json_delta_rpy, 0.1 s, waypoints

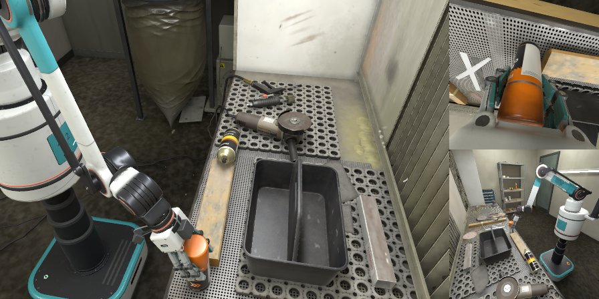R 654 -311 108, 46 -2 -89, 5 100 0, 65. Camera 793 -729 866, -13 74 -66, 99 17 0

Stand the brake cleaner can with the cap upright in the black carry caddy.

{"arm": {"position": {"x": 0.0, "y": 0.0, "z": 85.6}, "rotation": {"roll": -0.3, "pitch": 0.1, "yaw": -0.1}, "grip": 0.46}}
